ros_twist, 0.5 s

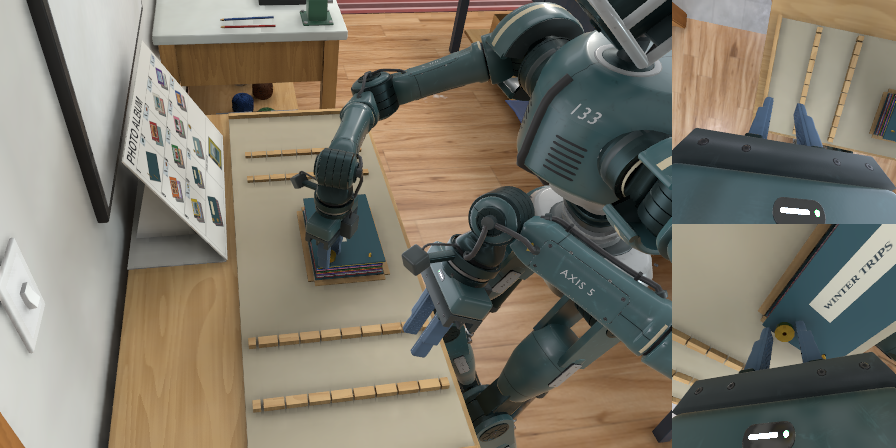R 481 -36 65, 1 0 -100, -68 -73 0, 33. L 447 283 235, 39 9 -92, -9 -99 -13, 30. Base. Camera 698 691 884, -21 -69 -70, -97 25 5

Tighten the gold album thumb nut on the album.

right_twist: {linear: {x: 0.001, y: -0.002, z: -0.001}, angular: {x: -0.04, y: 0.00, z: 2.16}}
right_gripper: {position: 0.033}
left_twist: {linear: {x: 0.000, y: 0.000, z: 0.000}, angular: {x: 0.00, y: 0.00, z: 0.00}}
left_gripper: {position: 0.030}
cmd_vel: {linear: {x: 0.000, y: 0.000}, angular: {z: 0.000}}
